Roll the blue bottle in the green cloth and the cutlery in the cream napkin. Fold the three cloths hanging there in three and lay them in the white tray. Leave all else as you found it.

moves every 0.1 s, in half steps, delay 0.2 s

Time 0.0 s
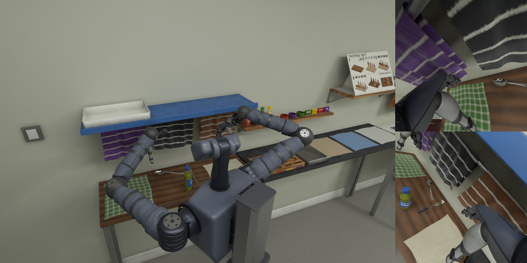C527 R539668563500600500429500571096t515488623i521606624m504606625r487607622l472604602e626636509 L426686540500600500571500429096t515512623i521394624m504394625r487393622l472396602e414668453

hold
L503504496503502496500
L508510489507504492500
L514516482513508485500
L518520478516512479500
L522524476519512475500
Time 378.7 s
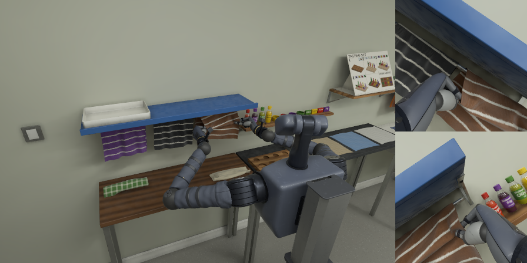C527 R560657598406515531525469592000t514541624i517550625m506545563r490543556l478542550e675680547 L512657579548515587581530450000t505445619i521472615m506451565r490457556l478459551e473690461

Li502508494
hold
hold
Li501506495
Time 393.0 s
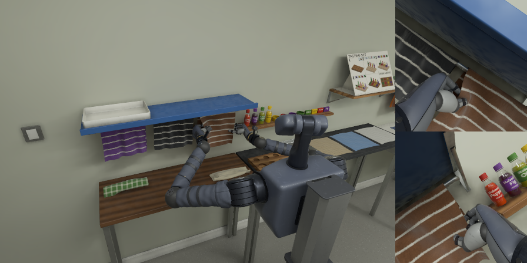C527 R553672605406514531526470592009t515530624i515564625m507544574r490540565l479539559e666689545 L510659584548515587581530450000t515459625i517446626m506455563r490457556l478458551e475691464

R502498504t500503500i500497500
R502498504t499504500i500496500
R503498505t500505500i501495500
R502498504t500504500i501496500e502490504
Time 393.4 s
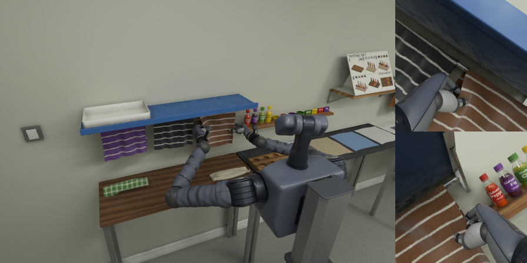C527 R553672606406514531526470592004t515533624i515561625m506543574r490540566l479539560e666689546 L510659584548515587581530450000t515459625i517446626m506455563r490457556l478458551e475691464

R501500502t500504500i500495500
R501500502t500504500i500495500
Rt500504500i500495500
Rt500504500i501495499
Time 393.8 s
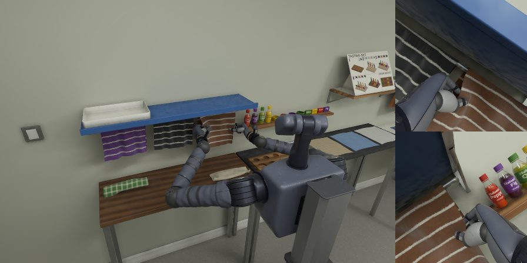C527 R553671606406514531526470592000t515538624i516556626m506543574r490540566l479539560e666688546 L510659584548515587581530450000t515459625i517446626m506455563r490457556l478458551e475691464

Rt500506500i501494499
Rt500507499i501494498
Rt500507499
Rt500506498i501494498
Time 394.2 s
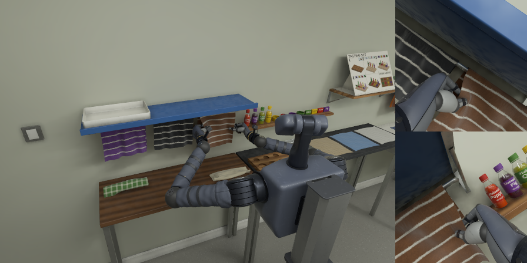C527 R553671607406514531526470592000t515540626i516554626m506543574r490540566l479539560e666688546 L510659584548515587581530450000t515459625i517446626m506455563r490457556l478458551e475691464

Rt501510497i502489497m500500498r500500498l500500498
Rt501511496i502487496m500500497r500500497l501500497
Rm500500497 Lt500489496i501513496
Rt501513496m500500497r500500497l501501497 L498500501t500491497i501510497m500500502r500501502l501501501
Rm500500497r500500497 L499500503503500501500t500496498i500505498m500501506r500502504l501502504
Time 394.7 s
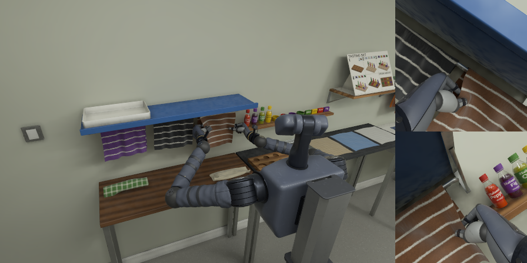C527 R553671607406514531526470592000t515540626i517553626m506544573r490540564l479539558e666688546 L510659584548515587581530450000t515459625i517446626m506455563r490457556l478458551e475691464

Rm500500497l501500498 L496500506t500504499i499493500m500503508r500502508l500501505
Rm500500497r500500497l500500498 L496500511t500499499i500498500m500501508r500501505l501502507
Rm500500497l500500498 L493498512t500508499i499491499m500500503l500501505
Rm500500497r500501497l500500498 L491498513t500502500i500498500m500500502r500500502
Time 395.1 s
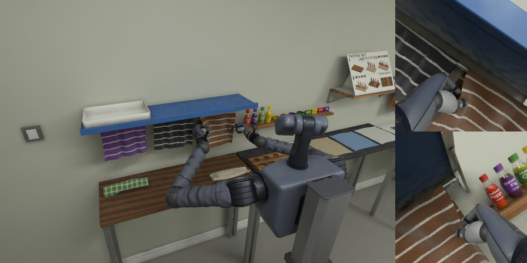C527 R553671607406514531526470592000t515540626i516553626m506544569r490540561l479540555e666688546 L510659585548514587581531450000t515461625i516446626m506457568r490459560l479460554e475692465

Rm500500497l500501498 L490500512t500508500i499492499m500500502
Rm500500497r500501498 L490502512t500503500i499497500r500500502e498492505
Rm500501498 L490502512t500507500i499493500r500500502
Rr499501499l500501499 L489506510t500503500i499498500
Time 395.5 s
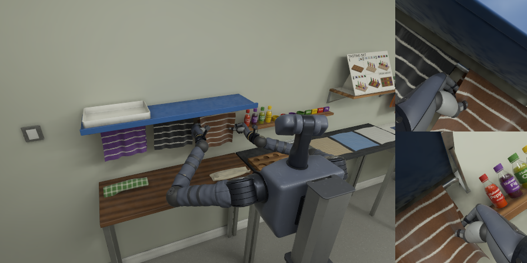C527 R553671607406514531526470592000t515540626i516553626m506544566r490541558l479540553e666688546 L509658587548514587581531450002t515466624i516441626m506457572r490459564l478461559e476691466

Rm500501499 L495514507t500506500i500494500
Rr499501499l500501499 L499522503
Rr500501499 L501528502
L501532502
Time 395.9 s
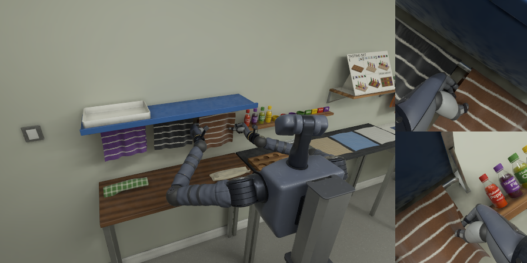C527 R553671607406514531526470592000t515540626i516553626m506545563r490542557l478541551e666688546 L506660590548514587581531450011t515472624i515435625m506457574r490459566l478461559e476691467

L500534500
Rr500501500 L502534499
L504528498e506516495
L506522495e504512494
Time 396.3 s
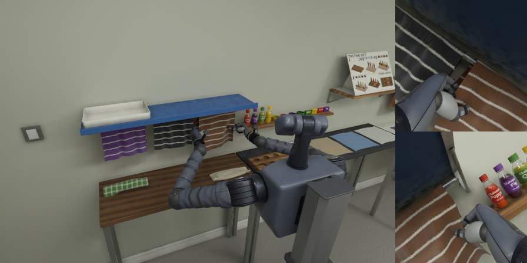C527 R553671607406514531526470592000t515540626i516553626m506545563r490542556l478542551e666688546 L507667590548514587581531450016t515475624i515431625m506457574r490459566l478461559e478696466

L509516491e503510492
L513508489
L509502491
hold
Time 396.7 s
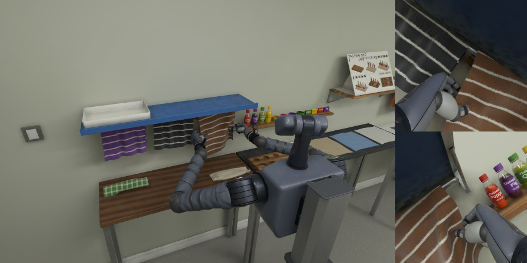C527 R553671607406514531526470592000t515540626i516553626m506545563r490543556l478542551e666688546 L508672589548514587581531450016t515475624i515431625m506457574r490459566l478461559e479699464

hold
hold
hold
hold
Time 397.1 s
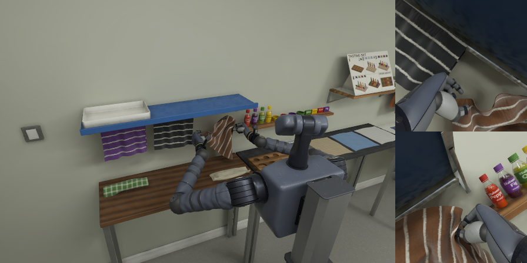C527 R553671607406514531526470592000t515540626i516553626m506545563r490543556l478542551e666688546 L509673588547514587581531451016t515475624i515431625m506457574r490459566l478461559e479700464

hold
hold
hold
hold
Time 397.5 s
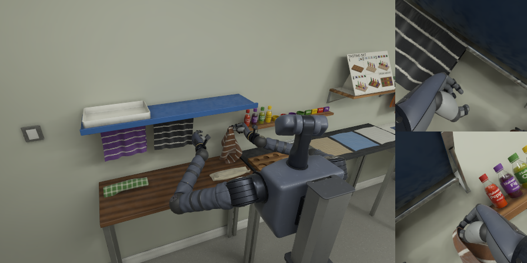C527 R553671607406514531526470592000t515540626i516553626m506545563r490543556l478542551e666688546 L509673588548514587581531450016t515475624i515431625m506457574r490459566l478461559e479700463

hold
hold
hold
hold
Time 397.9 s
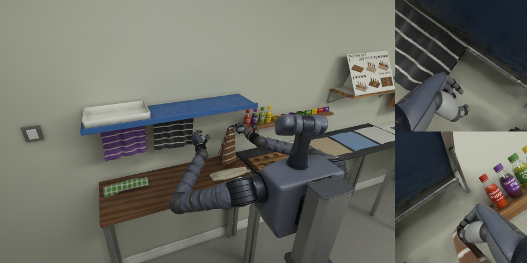C527 R553671607406514531526470592000t515540626i516553626m506545563r490543556l478542551e666688546 L509673588548514587581531450016t515475624i515431625m506457574r490459566l478461559e479700463

hold
hold
hold
hold
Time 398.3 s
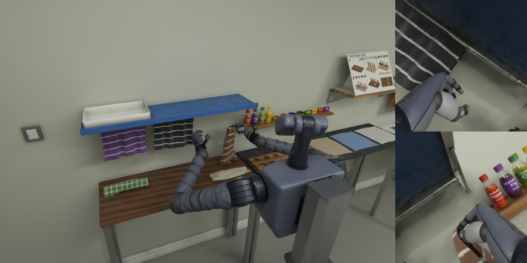C527 R553671607406514531526470592000t515540626i516553626m506545563r490543556l478542551e666688546 L509673588548514587581531450016t515475624i515431625m506457574r490459566l478461559e479700463

hold
hold
hold
hold
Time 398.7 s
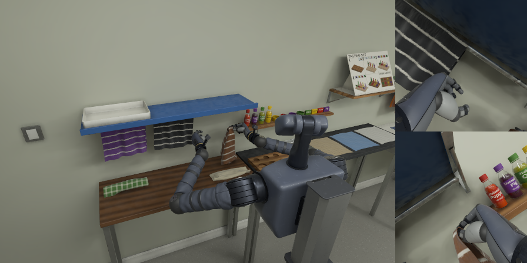C527 R553671607406514531526470592000t515540626i516553626m506545563r490543556l478542551e666688546 L509673588548514587581531450016t515475624i515431625m506457574r490459566l478461559e479700463

hold
hold
hold
hold
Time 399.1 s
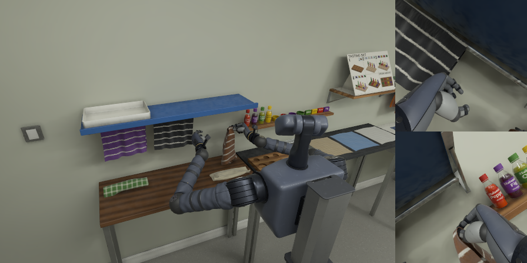C527 R553671607406514531526470592000t515540626i516553626m506545563r490543556l478542551e666688546 L509673588548514587581531450016t515475624i515431625m506457574r490459566l478461559e479700463

hold
hold
hold
hold
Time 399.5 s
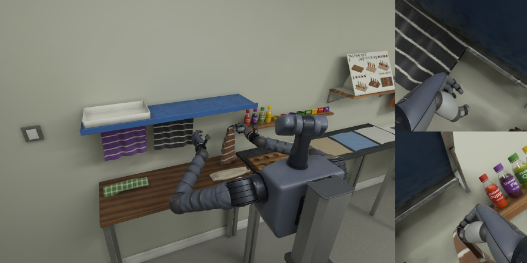C527 R553671607406514531526470592000t515540626i516553626m506545563r490543556l478542551e666688546 L509673588548514587581531450016t515475624i515431625m506457574r490459566l478461559e479700463

hold
hold
hold
hold
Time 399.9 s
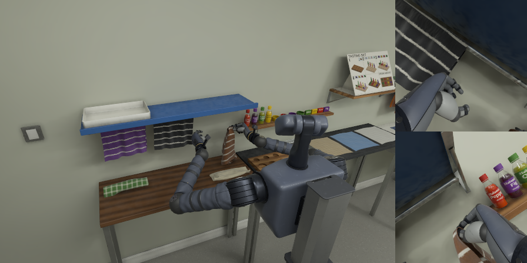C527 R553671607406514531526470592000t515540626i516553626m506545563r490543556l478542551e666688546 L509673588548514587581531450016t515475624i515431625m506457574r490459566l478461559e479700463

hold
hold
hold
hold
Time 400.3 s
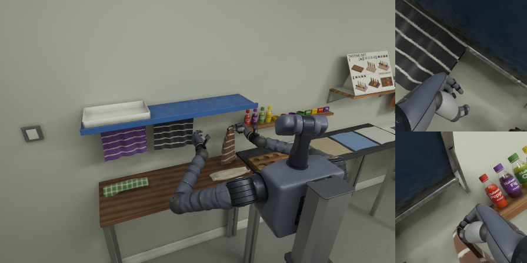C527 R553671607406514531526470592000t515540626i516553626m506545563r490543556l478542551e666688546 L509673588548514587581531450016t515475624i515431625m506457574r490459566l478461559e479700463

hold
hold
hold
hold
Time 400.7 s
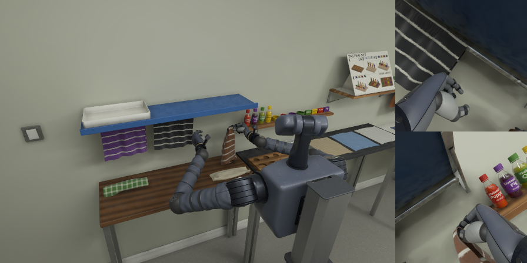C527 R553671607406514531526470592000t515540626i516553626m506545563r490543556l478542551e666688546 L509673588548514587581531450016t515475624i515431625m506457574r490459566l478461559e479700463

hold
hold
hold
hold
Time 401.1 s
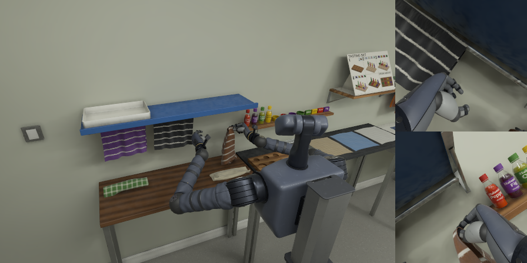C527 R553671607406514531526470592000t515540626i516553626m506545563r490543556l478542551e666688546 L509673588548514587581531450016t515475624i515431625m506457574r490459566l478461559e479700463

hold
R499490494 L501500493
R500480487 L499502485
R500470482 L497506477
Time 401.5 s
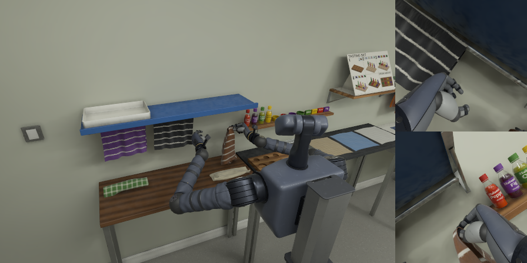C527 R553671607406514531526470592000t515540626i516553626m506545563r490543556l478542551e666688546 L509673588548514587581531450016t515475624i515431625m506457574r490459566l478461559e479700463

R500464478 L499508471
R499462476 L501510470
R498462479e502476508 L501512470
R497462479e500474509 L500516469
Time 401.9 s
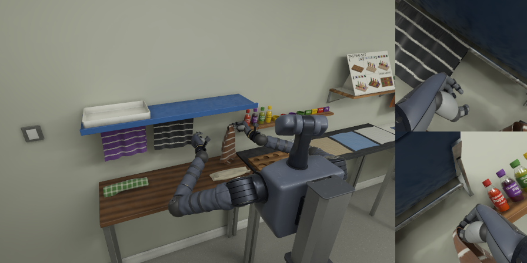C527 R553666603406514531526470592000t515540626i516553626m506545563r490543556l478542551e667685547 L509674584548514587581531450016t515475624i515431625m506457574r490459566l478461559e478701459

R496460478 L502516468
R494460478 L503518470
R492458479 L504522471
R493460481 L504524471e500510469
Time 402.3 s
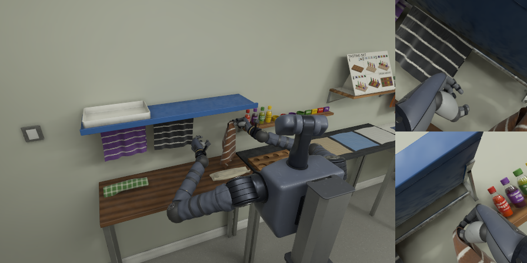C527 R552657598406514531526470592000t515540626i516553626m506545563r490543556l478542551e667680549 L509677577547514587581531451016t515475624i515431625m506457574r490459566l478461559e477703453

R493462481 L504528471e502510468
R494466478 L507528470
R496472478 L509530469499500498500
R497480472e496484504 L511530468499506489500
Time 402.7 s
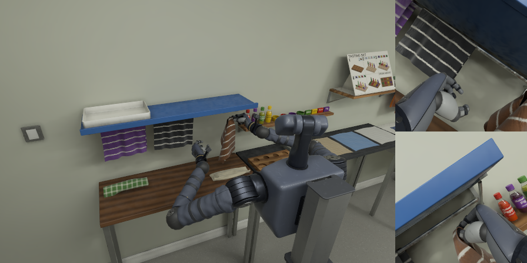C527 R551649594406514531526470592000t515540626i516553626m506545563r490543556l478542551e665676550 L509683570547514587581531451016t515475624i515431625m506457574r490459566l478461559e478705446

R498486470 L510530471501514479500
R501490466 L510530471501516475500
R504490462 L509530469500516473500
R507492459 L512528470500518473500e523524460
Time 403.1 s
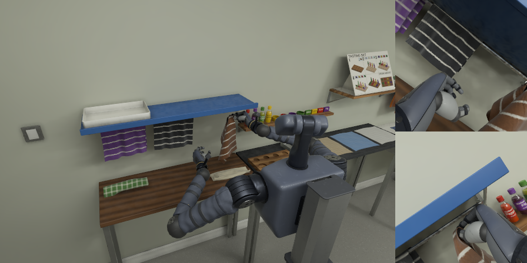C527 R550644589406514531526470592000t515540626i516553626m506545563r490543556l478542551e663673551 L511688564551512585581526448016t515475624i515431625m506457574r490459566l478461559e480709437

R507496459 L513528471501516475500e528526462
R505498469 L509522478502512481500e522520472
R503500479 L504514485501508488500e514512482
R502500490 L502506495499504494500
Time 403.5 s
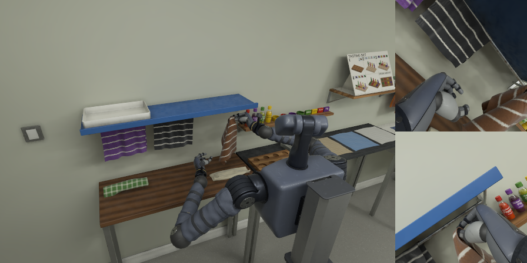C527 R551642580406514531526470592000t515540626i516553626m506545563r490543556l478542551e663673551 L514695557564499577577509437016t515475624i515431625m506457574r490459566l478461559e484714429

hold
hold
hold
hold
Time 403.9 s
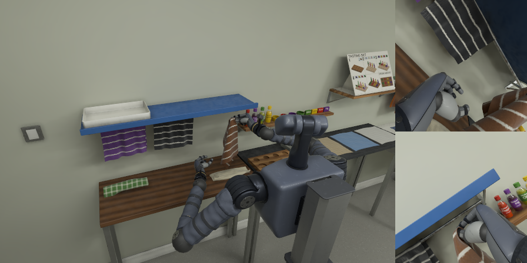C527 R551642577406514531526470592000t515540626i516553626m506545563r490543556l478542551e663674551 L515697555566495575575504434016t515475624i515431625m506457574r490459566l478461559e485715426

hold
hold
hold
hold
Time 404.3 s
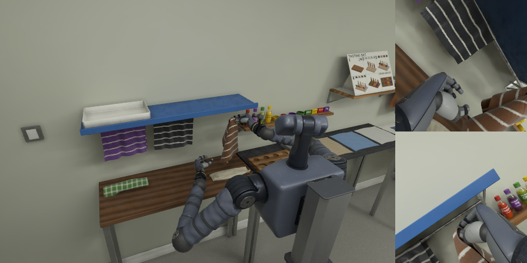C527 R551642577406514531526470592000t515540626i516553626m506545563r490543556l478542551e663674551 L515697555566495575575505434016t515475624i515431625m506457574r490459566l478461559e485715426

hold
hold
hold
hold
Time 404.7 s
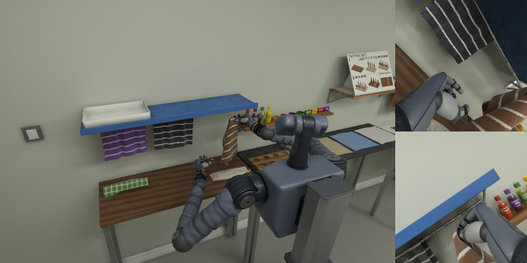C527 R551642577406514531526470592000t515540626i516553626m506545563r490543556l478542551e663674551 L515697555566495575575505434016t515475624i515431625m506457574r490459566l478461559e485715426

hold
hold
hold
hold
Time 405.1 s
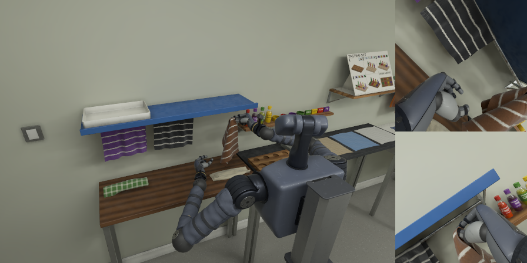C527 R551642577406514531526470592000t515540626i516553626m506545563r490543556l478542551e663674551 L515697555566495575575505434016t515475624i515431625m506457574r490459566l478461559e485715426

hold
hold
hold
hold
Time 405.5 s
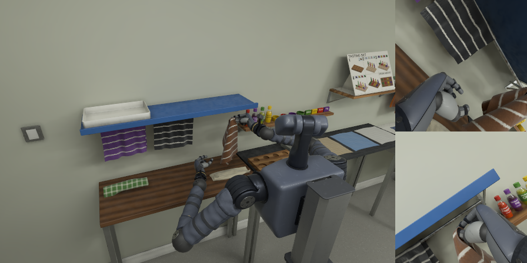C527 R551642577406514531526470592000t515540626i516553626m506545563r490543556l478542551e663674551 L515697555566495575575505434016t515475624i515431625m506457574r490459566l478461559e485715426

hold
hold
hold
hold
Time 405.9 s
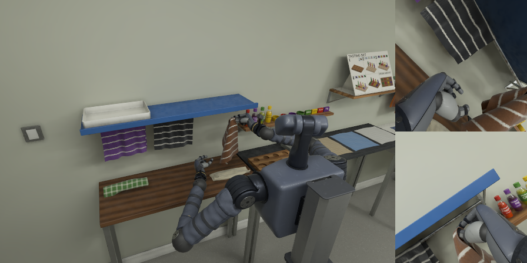C527 R551642577406514531526470592000t515540626i516553626m506545563r490543556l478542551e663674551 L515697555566495575575505434016t515475624i515431625m506457574r490459566l478461559e485715426

hold
hold
hold
hold
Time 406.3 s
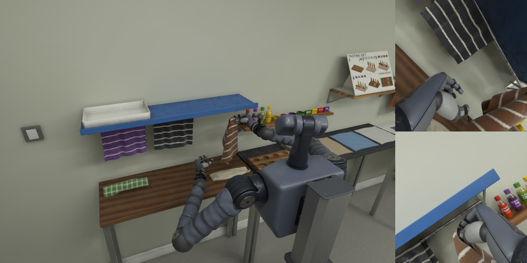C527 R551642577406514531526470592000t515540626i516553626m506545563r490543556l478542551e663674551 L515697555566495575575505434016t515475624i515431625m506457574r490459566l478461559e485715426

hold
hold
hold
hold
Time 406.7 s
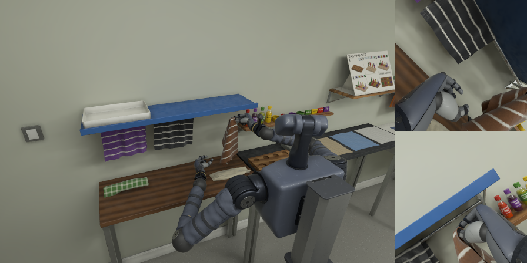C527 R551642577406514531526470592000t515540626i516553626m506545563r490543556l478542551e663674551 L515697555566495575575505434016t515475624i515431625m506457574r490459566l478461559e485715426

hold
hold
hold
hold
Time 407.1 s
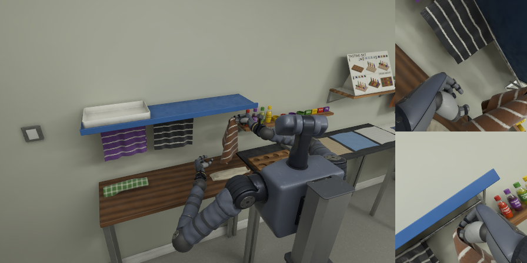C527 R551642577406514531526470592000t515540626i516553626m506545563r490543556l478542551e663674551 L515697555566495575575505434016t515475624i515431625m506457574r490459566l478461559e485715426

hold
hold
hold
hold
